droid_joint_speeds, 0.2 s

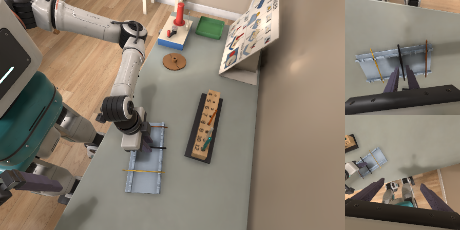R joints 118 67 -84 137 -60 97 -75, 280 -221 254, 4 9 -99, -52 -85 -10, 128. L joints 70 19 -81 104 -122 96 90, 451 40 43, 24 4 -97, -15 99 0, 24. Torso joints 344. Base. Camera 542 -174 678, -4 49 -87, 98 20 7

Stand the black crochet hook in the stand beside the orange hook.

[0.00, 0.00, 0.00, 0.00, 0.00, 0.00, 0.00, 0.00, -0.08, -0.01, -0.08, -0.06, -0.10, -0.10, -0.01, 0.81, 0.000, 0.000, 0.000, 0.00]
